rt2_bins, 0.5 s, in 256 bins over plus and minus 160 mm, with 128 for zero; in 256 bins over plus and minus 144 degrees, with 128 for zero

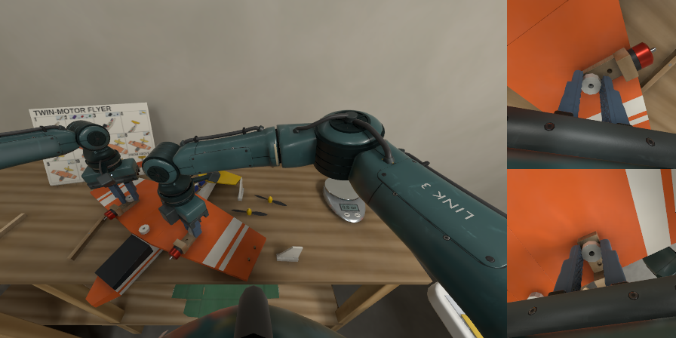R 374 156 100, 1 -1 -100, -61 -80 1, 23. L 481 379 100, 1 0 -100, -35 94 -1, 23. Base. Head 0 38. Camera 116 0 494, 79 0 -62, 0 -100 0

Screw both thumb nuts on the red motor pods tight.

0 129 128 128 128 128 125 226 128 128 128 128 128 122 226 128 128 128 128 128
